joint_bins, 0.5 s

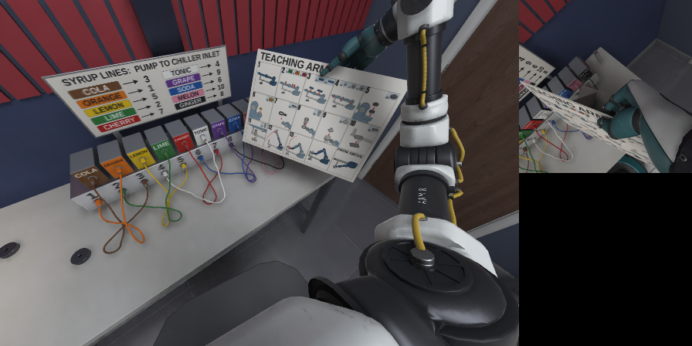R joints 55 62 101 79 -108 86, 480 -429 412, 25 73 -63, 66 -61 -45, 0, tips 15 39 124, 19 52 125, 5 52 126, -12 51 120, -28 48 109. Torso joints 353. Base. Head -25 48. Camera 79 -40 600, 58 -28 -76, -42 -91 1

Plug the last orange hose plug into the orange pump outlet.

123 122 157 165 131 127 0 128 128 128 128 128 128 128 128 128 128 128 128 128 128 128 128 128 128 128 128 128
